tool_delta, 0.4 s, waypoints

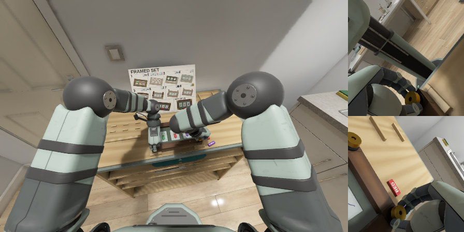R 138 534 329, 0 100 -1, 93 0 37, 17, tips 12 25 104, 19 55 105, 6 53 105, -9 36 47. L -100 535 286, -1 100 -1, -12 1 99, 16, tips 13 -23 104, 20 -51 105, 5 -53 105, -8 -36 47. Base. Head 0 47. Camera 1450, 0 74 68, 100 0 0

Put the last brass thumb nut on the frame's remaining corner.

R500501500500500481502t500499500i500501500m500501500r500500500 L500501499500501480502t500501500i500499500m500499500r500500500
